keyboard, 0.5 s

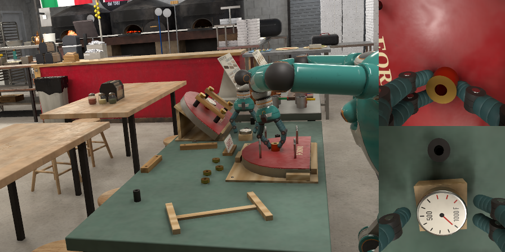R 213 485 1951, 0 100 1, 98 0 -19, 69, tips 0 -44 146, 12 43 147, -12 42 147. L 283 462 1602, 20 98 -8, -90 22 38, 20, tips 0 22 145, 12 -17 147, -12 -14 146. Base. Camera 522, -2 22 97, 100 8 0

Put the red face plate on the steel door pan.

R> x15 thumb 0 9 0 index 0 -9 0 middle 0 -8 0 L> f4 j1 z5 thumb 0 38 18 index 0 -36 19 middle 0 -30 16
